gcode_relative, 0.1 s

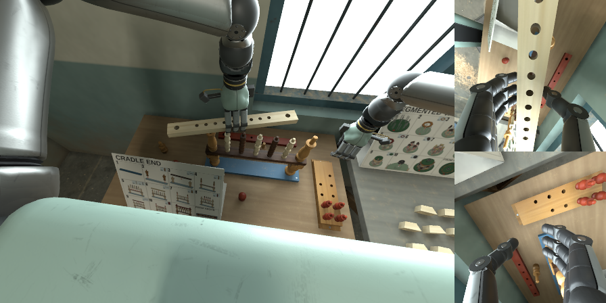R 541 -398 930, -1 0 -100, -97 26 1, 40, tips 0 -29 145, 23 28 146, 0 28 146, -23 28 146. L 493 38 1092, -4 -1 -100, 96 27 -4, 37, tips 0 27 146, 23 -27 148, 0 -28 148, -23 -28 147. Base. Head 8 60. Camera 122 7 1543, 49 7 -87, 14 -99 0

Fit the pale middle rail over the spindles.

T1 G91 G1 X0.0 Y0.0 Z0.0 A0.0 B0.0 C0.0 S39.9
T2 G91 G1 X2.1 Y-22.2 Z0.8 A0.0 B0.1 C-3.3 S22.3
